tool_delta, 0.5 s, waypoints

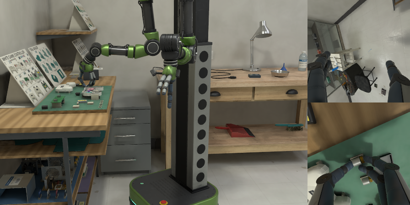R -422 437 2081, 0 100 0, 97 0 -23, 16, tips 0 -20 145, 12 20 146, -12 6 146. L 46 343 1353, -17 81 -56, 25 59 77, 126, tips 0 75 145, 12 -74 147, -12 -74 147. Base. Camera 474, 0 26 97, 100 1 0

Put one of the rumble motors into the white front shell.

R493507463500500500498t500501500i500498500m500500500 L500500500 B500500500
